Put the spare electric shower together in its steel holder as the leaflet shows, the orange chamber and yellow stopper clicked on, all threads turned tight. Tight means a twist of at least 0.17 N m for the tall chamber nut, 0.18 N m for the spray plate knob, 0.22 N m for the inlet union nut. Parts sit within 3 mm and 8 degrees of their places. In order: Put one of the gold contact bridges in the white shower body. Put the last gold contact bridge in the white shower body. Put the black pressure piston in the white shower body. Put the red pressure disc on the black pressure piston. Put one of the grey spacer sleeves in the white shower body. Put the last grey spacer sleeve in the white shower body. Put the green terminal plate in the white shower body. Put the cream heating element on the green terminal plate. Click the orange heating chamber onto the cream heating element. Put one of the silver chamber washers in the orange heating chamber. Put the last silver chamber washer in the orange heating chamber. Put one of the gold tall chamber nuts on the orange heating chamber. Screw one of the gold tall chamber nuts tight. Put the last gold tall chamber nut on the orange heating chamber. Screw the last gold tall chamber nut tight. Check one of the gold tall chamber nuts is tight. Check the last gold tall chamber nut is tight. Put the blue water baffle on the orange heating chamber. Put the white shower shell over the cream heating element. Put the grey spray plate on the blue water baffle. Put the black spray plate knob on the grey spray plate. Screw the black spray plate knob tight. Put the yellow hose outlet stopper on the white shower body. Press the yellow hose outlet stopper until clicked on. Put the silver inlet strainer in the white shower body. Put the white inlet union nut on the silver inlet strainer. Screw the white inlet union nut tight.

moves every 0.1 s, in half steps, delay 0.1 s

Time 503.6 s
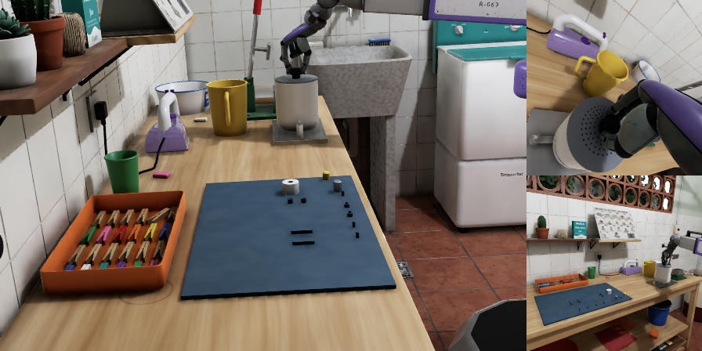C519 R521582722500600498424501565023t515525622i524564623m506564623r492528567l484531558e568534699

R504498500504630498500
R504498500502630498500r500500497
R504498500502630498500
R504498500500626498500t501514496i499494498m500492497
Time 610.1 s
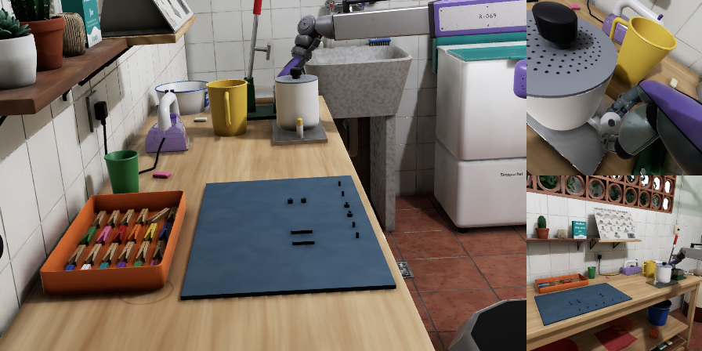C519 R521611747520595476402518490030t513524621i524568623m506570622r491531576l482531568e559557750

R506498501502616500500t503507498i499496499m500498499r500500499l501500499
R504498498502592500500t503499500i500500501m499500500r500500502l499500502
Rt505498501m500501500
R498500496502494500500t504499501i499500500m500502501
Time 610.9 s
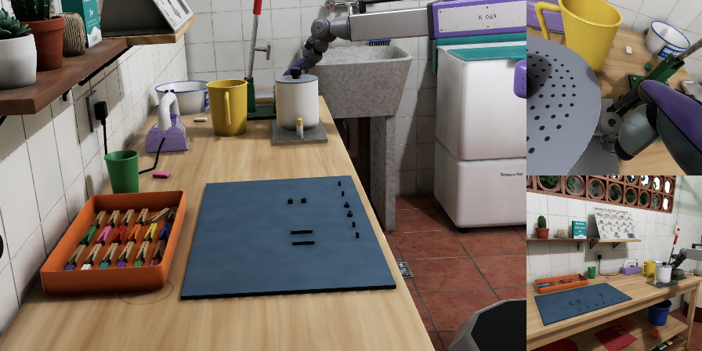C519 R521611746509595471405518527033t513522621i524570623m506572622r491530576l482531567e563557745

R497496494498384502500t502500501i499498500m501498501r500501502l501501504
R496496496498404502500i499500500m501497501
R498496496498452500500i499501500m500497500
R500498500498506500500t501505499i500497499m500499499l500501501
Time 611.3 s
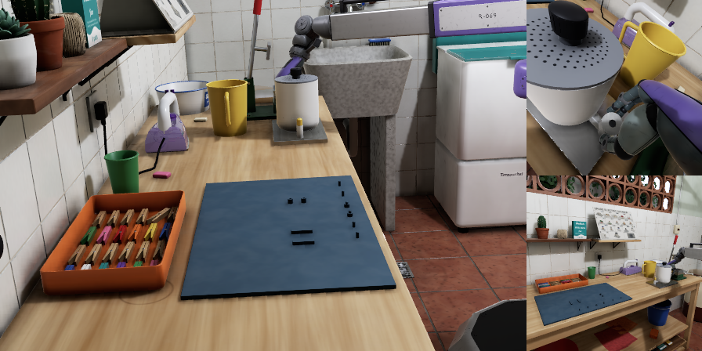C519 R521611746526595484411517459033t515522622i524570623m507570623r491531579l482532570e552557754

R506498501498560500500t501513497i499493499m500496498r500499496l500500498
R508498503500598500500t501513497i499493499l501499496
R508498503500620498500t503514496i499493499m500494498r500499496l502499496
R508498503502630500500t506515496i499492499m499492498r500499496l502500496
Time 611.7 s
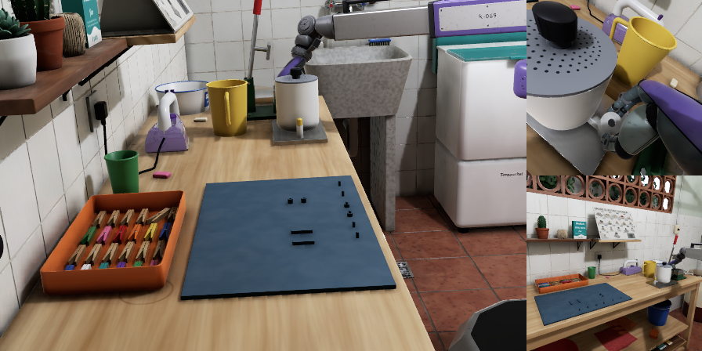C519 R521611747520595476402518489030t512524622i524568623m507570622r491531576l482532568e559557750

R508498501502616500500t506516495i499490498m499491497r500499496l502500496
R506496497502594500500t508518495i498488498m499491498r500499496l501499496
R502498496502562500500t510518495i498487497m500491497r500499496l500499496
R500498496502532500500t512518495i497487497r500499496l500499496
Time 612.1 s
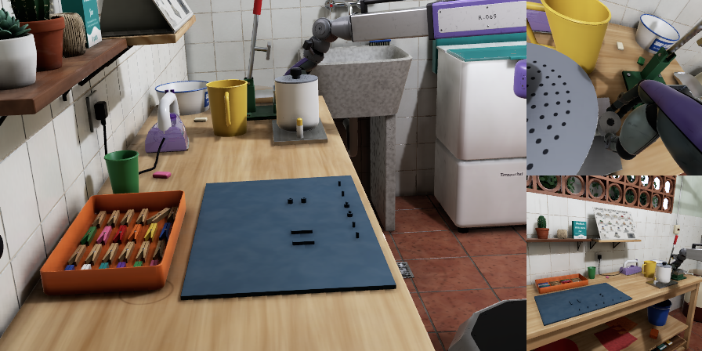C519 R522611747496595468426518564027t508526621i525568623m506568622r492530572l484531562e568557733

Rt514518495r500499496
Rt516518495r500499496l500501498
Rr500500496
Rt513514497i498490498m499495499r500500497
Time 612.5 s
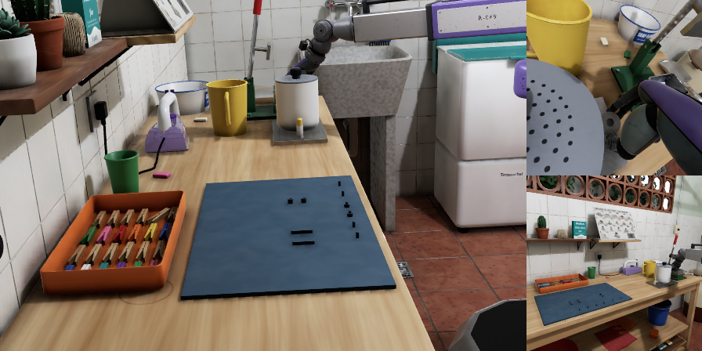C519 R522611747493595470431518570026t508526621i524568623m506567622r492528567l483530558e568557732

Rt504505499i500497499m500499499r500500501l500499501
Rt499500500i501500500m500501500r500500502l500499501
Rt499500500i500501500m500501500
Rt500499500m500501500
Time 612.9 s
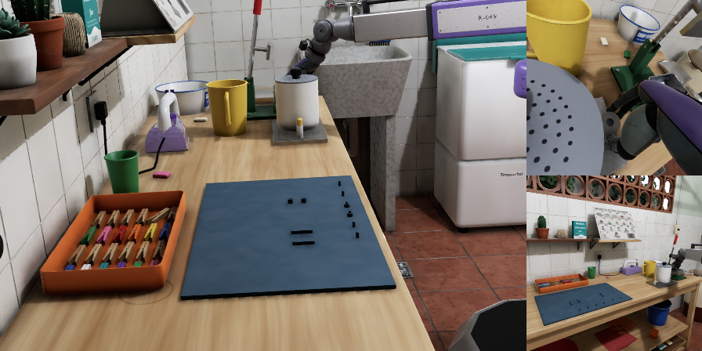C519 R522611747493595470431518570029t506525621i525570623m506568622r492529568l483530558e568557732

Rt501499500i500501500m500501500
Rt502498500i500502500m501502500
hold
R500498498500496500500i500501500m500501500
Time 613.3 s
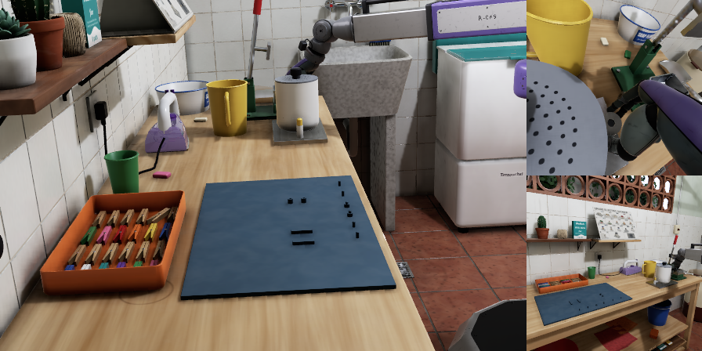C519 R522611747493595470431518570033t507523621i525572623m507571622r492529568l483530558e568557731

R500498498500478500500m500501500
R498498500500456500500
R496498500500428500500t500501500
R496498498500404500500m500499500
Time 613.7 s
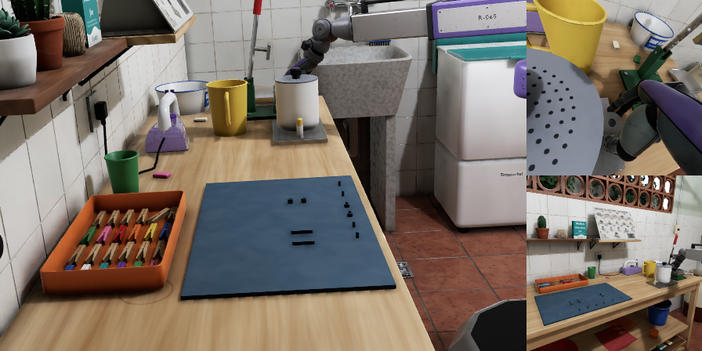C519 R522611747502595469415518550034t508523621i525572623m507572622r492529568l483530558e567557737

R494498495500390502500r500500501l500500502
R496498496498392502500t503500500i499501500r500501503l500501504
R496496496498410502500l500500502
R498496496498432500500i500501500r500501502l500500502
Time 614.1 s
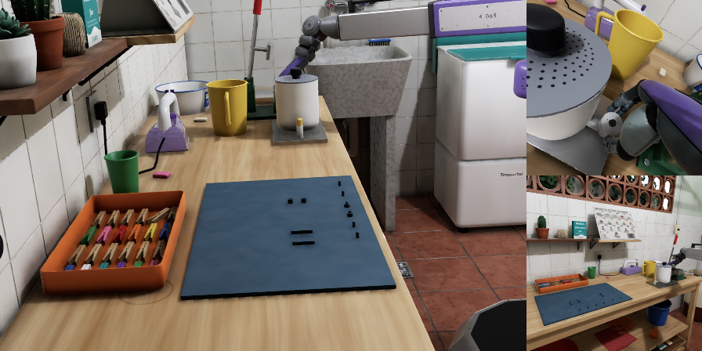C519 R521611746521595478403517483034t510523621i524572623m507571622r492529571l483530561e558557751

R500496498498462500500r500500501l500500502
hold
Rt500501500
hold
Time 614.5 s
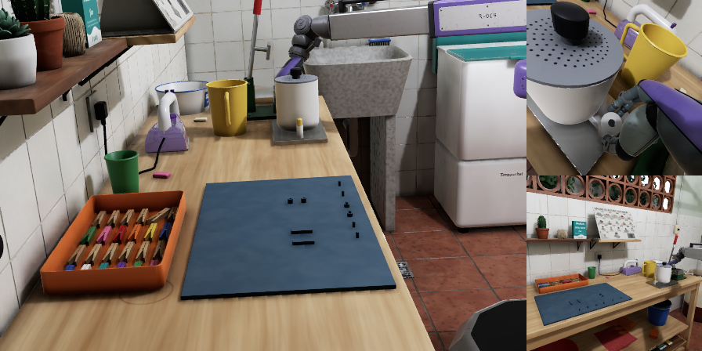C519 R521611746524595481407517467034t511523621i525573623m507571622r492529572l483530563e554557754

hold
Rt504503501i499495500m500502501r499502506l499502508
Rt504504501i499493500
Rt504499501i499493500
Rt502502500i500497500m500499500
Rt502514496i499492498m499493498r500499498l501500499
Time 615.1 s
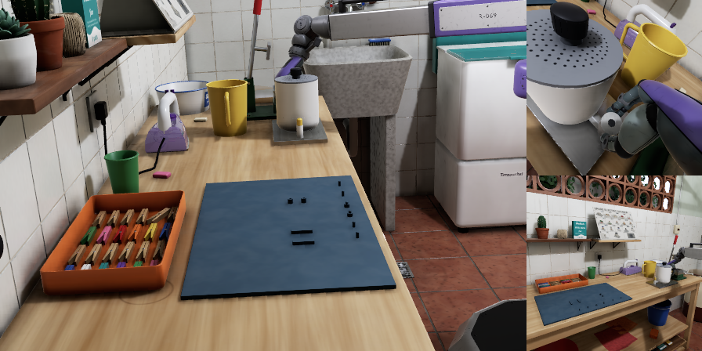C519 R521611746524595481407517467033t514523622i524569624m507573623r491531578l482532570e554557754

Rt502526491i498487497m499487496r501499496l501499496
Rt503530489i498485496m499487496l502499496
Rt502526491m500489497r500499496l502500496
R500498498500506500500t502524492i498487497m500490497r500499496l502500496
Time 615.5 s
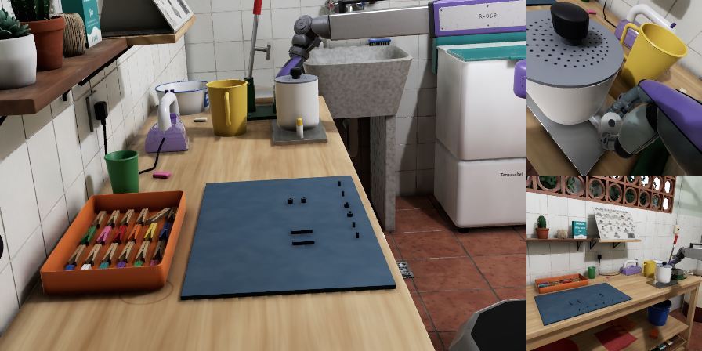C519 R521611746524595481407517467028t514525622i524567623m506569622r492531575l483531566e554557754

R500500500500516500500r500499496l501499496
R500500500502528500500m500491497r500499496l500499496
R500500502502542500500t503526491i498486497m500490497r500499496l500499496
R502500502500550500500t505529489i498485496m500488496r500499496
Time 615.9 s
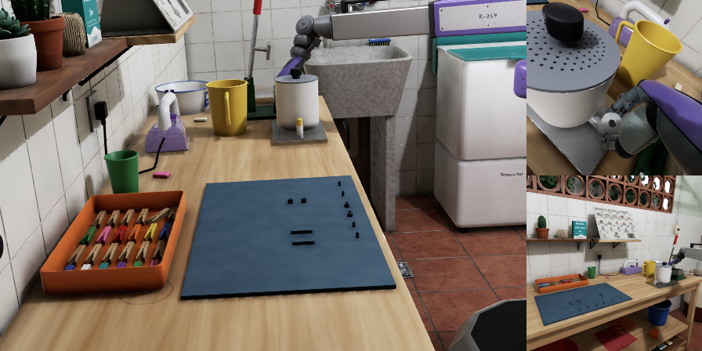C519 R521611746522595478404517477028t512525622i524567623m506569622r492529571l484530561e556557752

R502500502500554500500t508532487i497484496m499486495r500499496l500500498
R502500504500550500500t510533486i496483495m499485494r500499496
R502500504502542500500t513532487m499484494r500500496l500501499
R500500504502528500500
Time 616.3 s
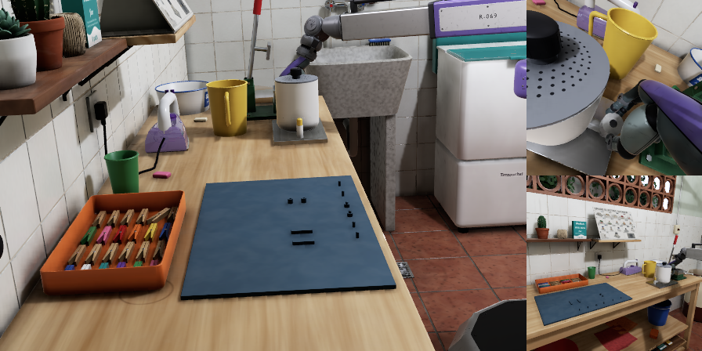C519 R521611746513595471402517512026t506527621i525566623m507570623r492528567l483530558e563557745

Rt515532487
hold
Rt517532486r500501497
hold
Rt514525491i497487497m499488496r500500498
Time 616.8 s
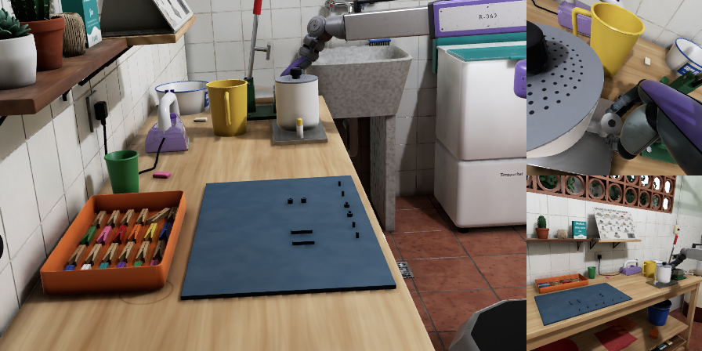C519 R521611747511595471404517520026t507527621i525566623m507569622r492529564l483531557e564557744

Rt504509498i499495499m500496499r500499500
Rt499500500i500499500m500501500r500499501
Rt499499500i499500500m500502500r500500501
R500500498500502500500i499501500
Rt501500500i500501500m500502500
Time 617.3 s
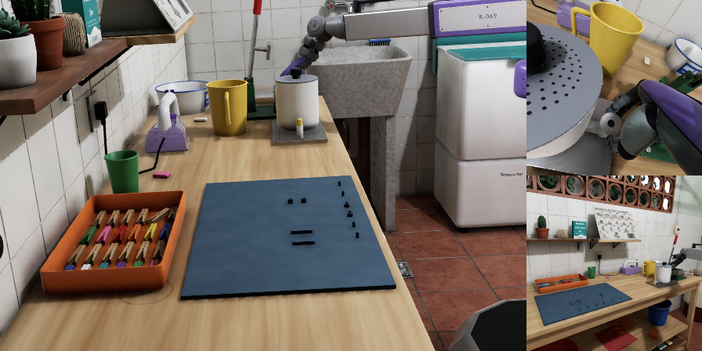C519 R521611747511595471404517521030t505524621i525568623m507571622r492528566l483531557e564557744

Rt501498500i500503500m500503500
Rt504493500i500508499m500507500r499500503l500500503
Rt508492500i499508499m500507500r499501506l500499505
Rt507495501i499506500l499501509
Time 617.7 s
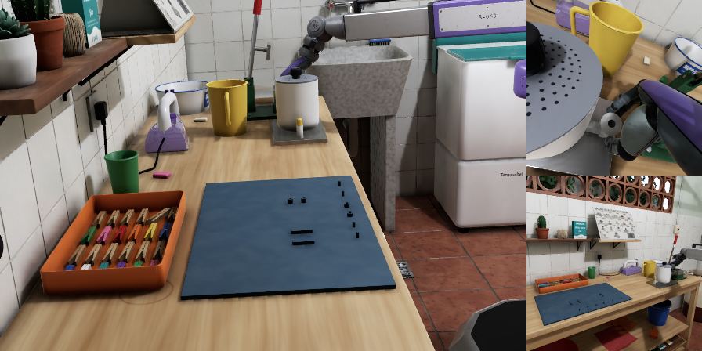C519 R521611747510595471404517521040t508520621i525573623m507576622r492528568l483531559e564557744

Rt505499500m500501500r500500505l500501505
Rt502501500m500498500r500500504l500501503
Rr500501503l500501502
Rt501501501r500501502l500501502
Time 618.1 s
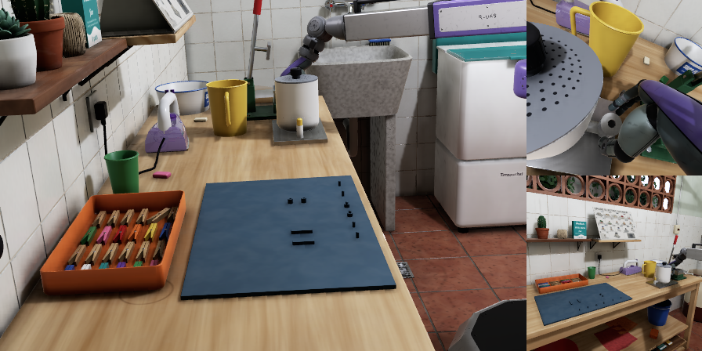C519 R521611747510595471404517521045t514518621i524577623m507577622r492530575l482532566e564557744

Rr500502503l500501505
hold
R502490498t500496500i500504500m500505501
R502472498t500492500i500507500m500508501
R502448498t500489500i500510500m500511500l500500501
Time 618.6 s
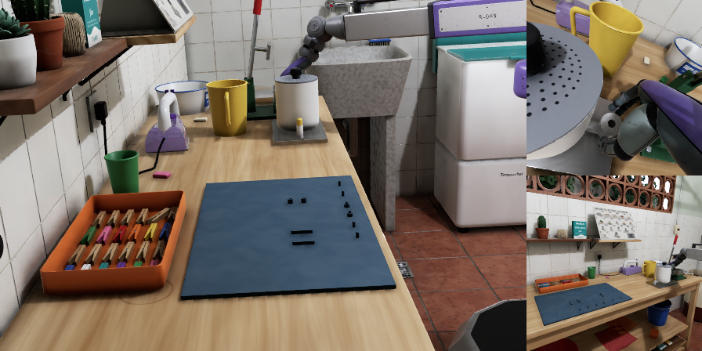C519 R521610747510595471404517521048t515516622i524579623m507579623r492531578l482532570e564556744

R500422500t500490500i500509500m500509500
R500402498
R500390498
R504388496502500500500
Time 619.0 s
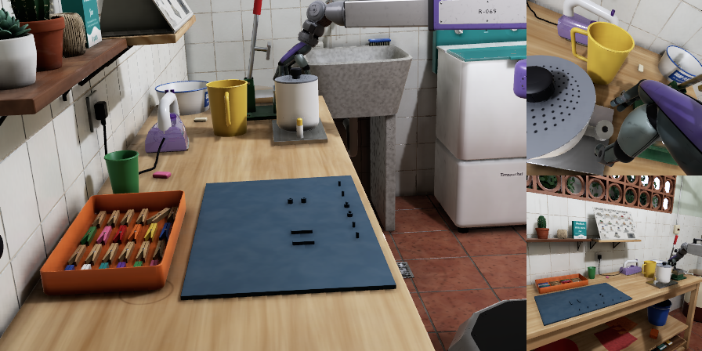C519 R521595747510595471404517522069t514505622i524589623m507590623r492531578l482532570e564541744

R511386493506500503500
R526396485513498505500
R541410474523496509500
R552432469529494511500
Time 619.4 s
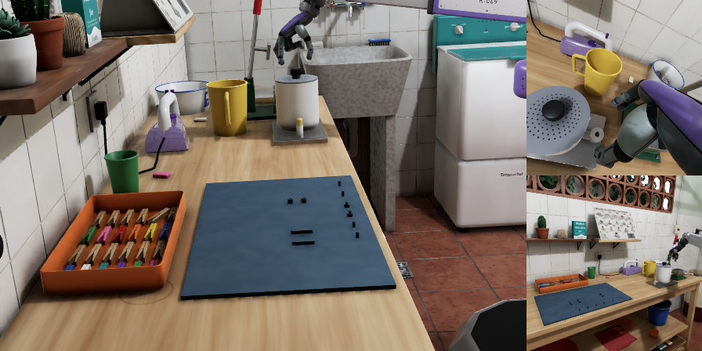C519 R524573745508597477403513522070t514505622i524590623m507590623r492531578l482532570e570523738

R552452467531496511500
R543472473525496511500
R530482479519496508500
R519490488
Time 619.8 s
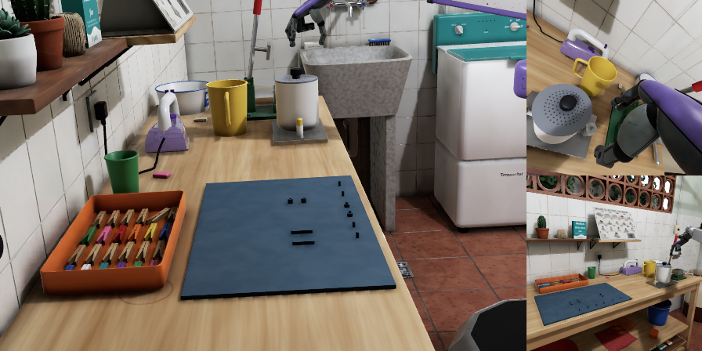C519 R533565740501600497402502521070t514505622i524590623m507590623r492531578l482532570e582519725

R509494495504500500500
R502498498
hold
hold
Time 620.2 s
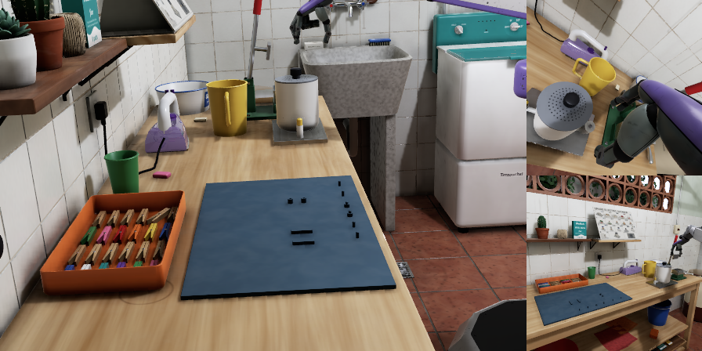C519 R534564739500600500402500520070t514505622i524590623m507590623r492531578l482532570e583519724

hold
hold
hold
hold
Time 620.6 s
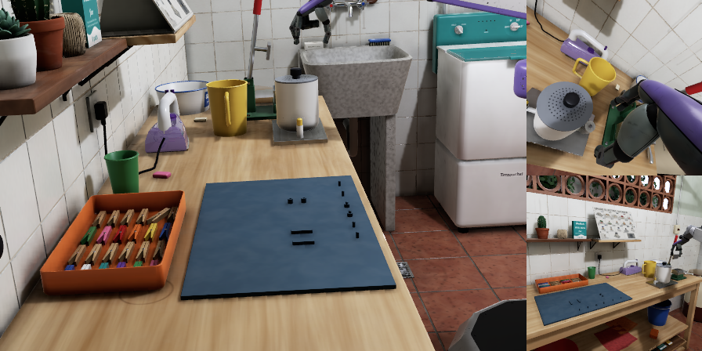C519 R534564739500600500402500520070t514505622i524590623m507590623r492531578l482532570e583519724

hold
hold
hold
hold
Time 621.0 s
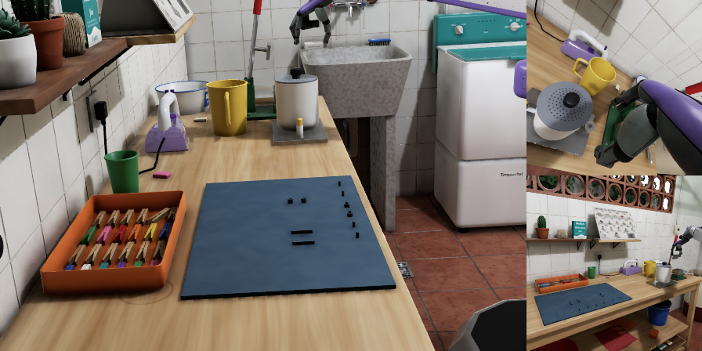C519 R534564739500600499402500520070t514505622i524590623m507590623r492531578l482532570e583519724

hold
hold
hold
hold
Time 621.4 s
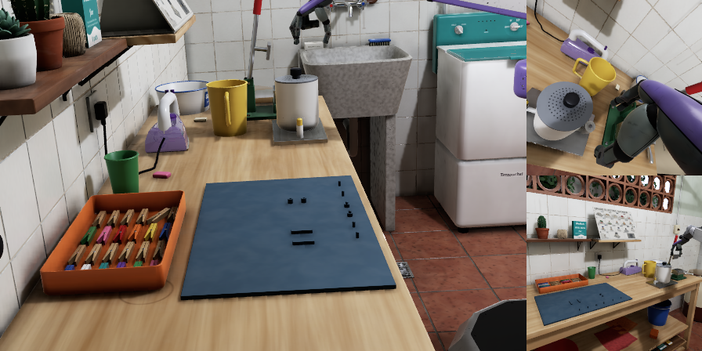C519 R534564739500600499402500520070t514505622i524590623m507590623r492531578l482532570e583519724

done
